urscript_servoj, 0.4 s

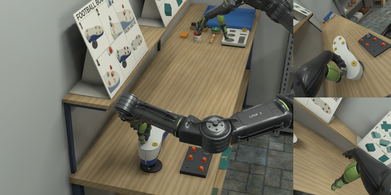R joints 102 52 -66 112 -103 99 -124, 469 -213 361, 0 0 -100, 100 0 0, 96, tips 15 -12 123, 21 106 124, 4 106 125, -13 107 122, -28 104 102. L joints 76 45 -66 55 110 -88 -77, 560 306 142, 0 0 -100, -7 100 0, 8, tips 17 -35 124, 23 -58 124, 6 -59 124, -10 -43 56, -22 -42 51. Torso joints 407. Base. Camera 22 1531 1074, 34 -80 -49, -92 -39 0
servoj([1.7781, 0.9061, -1.1528, 1.9566, -1.7953, 1.7271, -2.1645]) # right
rq_move(0) # right
set_thumb([0.015, -0.012, 0.123]) # right
set_index([0.021, 0.106, 0.124]) # right
set_middle([0.004, 0.106, 0.125]) # right
set_ring([-0.013, 0.107, 0.122]) # right
set_little([-0.028, 0.104, 0.102]) # right
servoj([1.3253, 0.7793, -1.1499, 0.9595, 1.9167, -1.5304, -1.3513]) # left
rq_move(233) # left
set_thumb([0.017, -0.035, 0.124]) # left
set_index([0.023, -0.058, 0.124]) # left
set_middle([0.006, -0.059, 0.124]) # left
set_ring([-0.010, -0.043, 0.056]) # left
set_little([-0.022, -0.042, 0.051]) # left
set_torso([0.407])
set_base([0.000, 0.000, 0.0000])

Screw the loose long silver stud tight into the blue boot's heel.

servoj([1.7798, 0.9050, -1.1521, 1.9545, -1.7940, 1.7285, -2.1653]) # right
servoj([1.3148, 0.8667, -1.1875, 1.1159, 1.9061, -1.3612, -1.1054]) # left
rq_move(238) # left
set_thumb([0.016, -0.034, 0.124]) # left
set_middle([0.006, -0.060, 0.124]) # left
set_ring([-0.010, -0.042, 0.056]) # left
set_little([-0.021, -0.042, 0.051]) # left
set_torso([0.406])
set_base([0.000, 0.000, 0.0001])
